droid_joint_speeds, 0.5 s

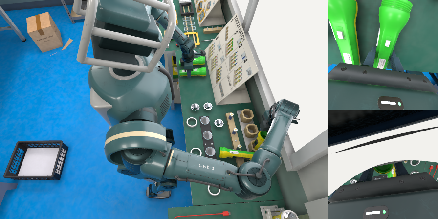R joints 81 20 -92 73 -97 84 -127, 538 -92 163, 0 -1 -100, 0 -100 1, 53. L joints 16 86 -61 115 59 -49 34, 280 407 20, 7 0 -100, -10 -99 0, 39. Torso joints 459. Base. Camera 147 -432 1007, -3 52 -86, 100 -5 -7

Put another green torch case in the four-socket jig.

[-0.02, -0.01, -0.01, -0.02, -0.01, -0.02, -0.01, 0.39, 0.00, 0.00, 0.00, 0.00, 0.00, 0.00, 0.00, 0.74, 0.000, 0.000, 0.000, 0.000]
